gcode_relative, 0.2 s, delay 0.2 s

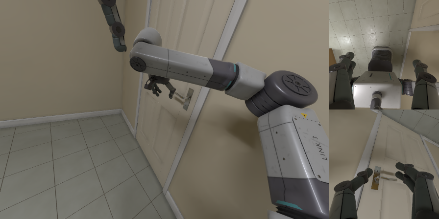R 684 -367 1069, 17 -57 -80, 90 42 -11, 51, tips 0 -35 146, 12 34 147, -12 34 147. L 489 -33 1250, 0 0 -100, 0 -100 0, 126, tips 0 75 145, 12 -74 147, -12 -74 147. Camera 281 -55 1252, 68 -57 -46, -54 -82 21

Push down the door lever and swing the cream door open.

T1 G91 G1 X12.1 Y-12.2 Z-5.5 A-2.1 B-6.1 C-5.2 S52.1
T2 G91 G1 X-0.1 Y0.0 Z0.0
